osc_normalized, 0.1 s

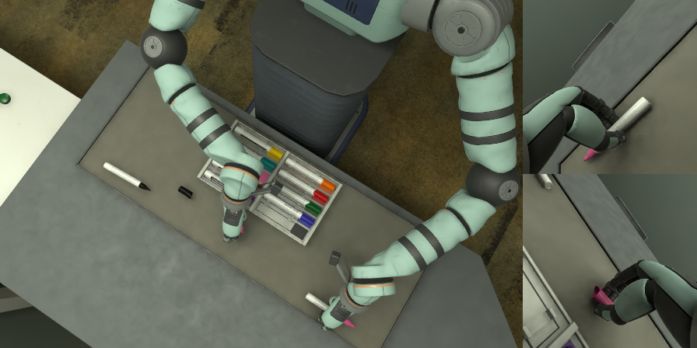R 522 69 840, 0 0 -100, 97 24 0, 11, tips 13 27 104, 18 51 105, 4 51 105. L 568 346 841, 0 0 -100, -100 0 0, 12, tips 13 -25 105, 18 -49 106, 3 -50 105. Base. Camera 556 161 1893, -16 -10 -98, -54 84 0

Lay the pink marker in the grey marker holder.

[0.003, -0.002, 0.030, -0.001, 0.002, 0.007, 1.00, 0.000, 0.000, 0.000, 0.000, 0.000, 0.000, 0.000, 0.000, 0.000, -0.005, -0.013, 0.051, 0.000, 0.000, 0.000, 1.00, 0.000, 0.000, 0.000, 0.000, 0.000, 0.000, 0.003, 0.011, -0.003, 0.000, 0.000, 0.000]
